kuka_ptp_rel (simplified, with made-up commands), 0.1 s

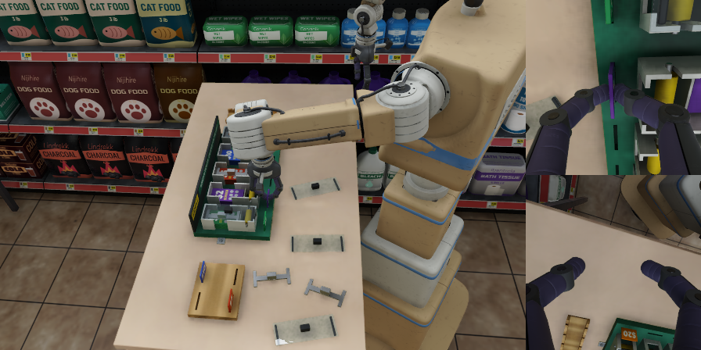R joints 102 25 -111 118 -70 2 47, 325 -189 177, 0 0 -100, -70 71 0, 54, tips 0 -36 146, 0 35 146. L joints 79 36 -111 92 -63 -8 -5, 365 282 44, -3 -2 -100, 86 50 -3, 0, tips 0 6 145, 0 -8 146. Torso joints 638. Base. Camera -189 956 1051, 44 -53 -72, -80 -59 -6

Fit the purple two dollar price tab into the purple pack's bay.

R: GRIP(54.1)
L: PTP_REL {A1 0.04, A2 0.10, A3 0.02, A4 0.21, A5 -0.06, A6 -0.04, A7 0.09}
L: SET_thumb({thumb_x 0.0, thumb_y 5.4, thumb_z 3.5})
L: SET_index({index_x 0.0, index_y -8.2, index_z 5.2})
